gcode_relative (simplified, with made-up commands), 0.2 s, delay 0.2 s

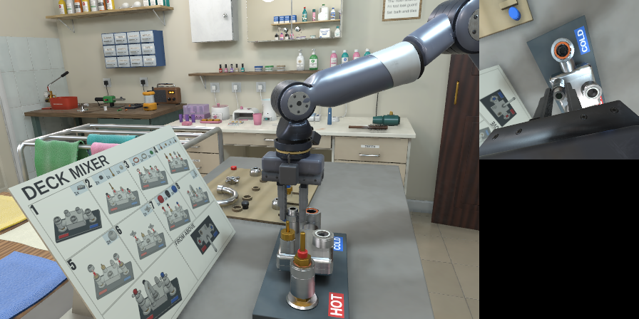R 601 276 108, 0 0 -100, -100 1 0, 26. Base. Camera 473 920 416, 33 -90 -28, -94 -33 -4

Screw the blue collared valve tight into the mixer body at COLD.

G91 G1 X0.0 Y0.0 Z0.0 A0.0 B0.0 C0.0 S41.4
